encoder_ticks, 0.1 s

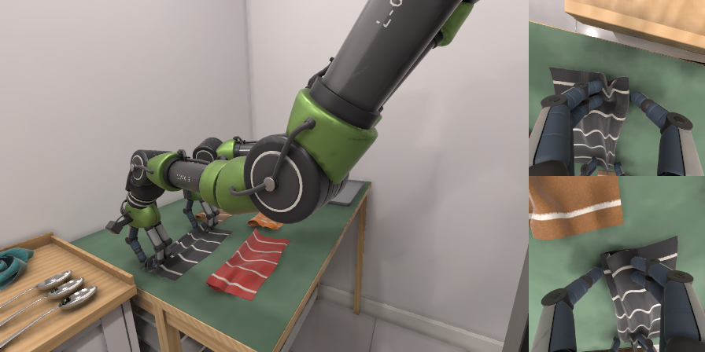R joints -16 30 60 -14 -55 -157, 680 -65 801, -5 0 -100, -100 4 5, 40, tips 0 -29 145, 12 28 146, -12 28 146. L joints -11 27 65 -11 -56 -163, 677 124 800, -5 0 -100, 100 7 -5, 39, tips 0 29 145, 12 -28 147, -12 -27 147. Torso joints 632. Base. Camera 182 462 1127, 45 -86 -25, -89 -45 -4
1860,2385,2736,1890,1422,260,40,0,-29,145,12,28,146,-12,28,146,1926,2350,2791,1927,1409,199,39,0,29,145,12,-28,147,-12,-27,147,632,0,0,2048

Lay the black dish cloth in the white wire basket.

1861,2386,2728,1888,1429,262,40,0,-30,146,12,28,146,-12,28,146,1926,2351,2784,1926,1417,201,40,0,30,145,12,-28,147,-12,-27,147,632,0,0,2048
